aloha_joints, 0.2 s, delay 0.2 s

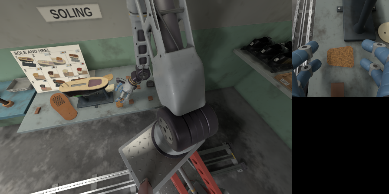R joints 14 41 140 103 42 -92, 656 68 96, 29 61 -74, 91 -42 1, 71, tips 18 -44 147, 18 43 147, -18 44 147, -18 -44 146. Torso joints 466. Base. Camera 241 148 644, 45 -33 -83, -60 -80 0
[0.251, 0.715, 2.450, 1.790, 0.742, -1.613, 0.56, 0.018, -0.044, 0.147, 0.018, 0.043, 0.147, -0.018, 0.044, 0.147, -0.018, -0.044, 0.146, 0.466, 0.000, 0.000, 0.000]

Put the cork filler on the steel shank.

[0.200, 0.841, 2.409, 1.921, 0.767, -1.727, 0.57, 0.018, -0.043, 0.147, 0.018, 0.043, 0.147, -0.018, 0.044, 0.147, -0.018, -0.045, 0.146, 0.466, 0.000, 0.000, 0.000]
